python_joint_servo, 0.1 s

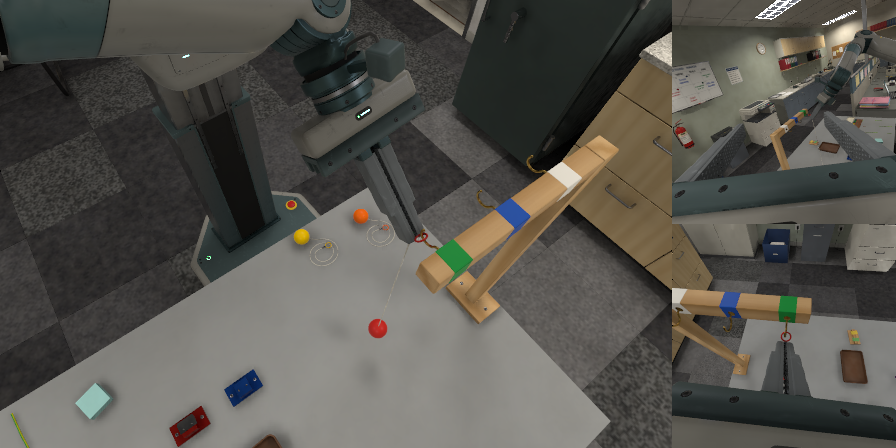R joints 126 20 -112 118 -107 68 109, 635 -24 1311, 65 6 -76, -4 -99 -12, 3. L joints 30 59 45 115 -60 87 -14, 423 439 1534, 61 -79 -7, -79 -60 -13, 128. Torso joints 874. Camera 763 -239 1729, -39 31 -87, 62 78 0
right.servo_j([2.192, 0.352, -1.963, 2.062, -1.871, 1.180, 1.895])
right.gripper.move(0.003)
left.servo_j([0.516, 1.027, 0.793, 2.007, -1.039, 1.511, -0.252])
left.gripper.move(0.128)
torso.move(0.874)

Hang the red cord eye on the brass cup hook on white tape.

right.servo_j([2.172, 0.397, -1.899, 1.915, -1.560, 1.137, 1.614])
right.gripper.move(0.000)
